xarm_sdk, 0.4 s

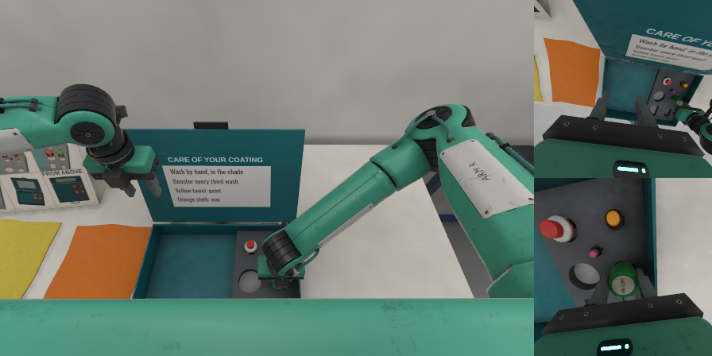R 305 -34 67, 1 0 -100, 1 -100 0, 47. L 422 269 328, 0 0 -100, -1 -100 0, 47. Base. Head 0 54. Camera 128 2 789, 58 0 -82, 0 -100 0
right.set_servo_cartesian([305.3, -33.7, 67.4, 179.7, -0.4, 0.4])
right.set_gripper_position(361)
left.set_servo_cartesian([421.6, 268.6, 327.6, -180.0, 0.0, -0.5])
left.set_gripper_position(359)
base.move(0.0, 0.0, 0.0)
head.move(-0.1, 54.5)

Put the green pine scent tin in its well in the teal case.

right.set_servo_cartesian([304.7, -33.8, 64.6, 179.8, -0.5, 0.4])
right.set_gripper_position(301)
left.set_servo_cartesian([421.7, 268.8, 327.6, -180.0, 0.0, -0.5])
base.move(0.0, -0.1, 0.0)
